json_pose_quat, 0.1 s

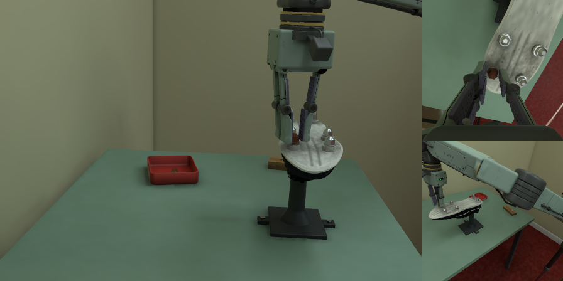R 781 282 219, 0 0 -100, -100 6 0, 20. Base. Camera 1123 998 399, -27 -93 -25, -96 28 3
{"arm": {"position": [0.781, 0.282, 0.219], "rotation": [0.000, -0.685, 0.729, -0.001], "gripper": 0.020}, "base": [0.000, 0.000, 0.000]}

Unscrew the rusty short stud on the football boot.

{"arm": {"rotation": [0.000, -0.484, 0.875, -0.001]}}
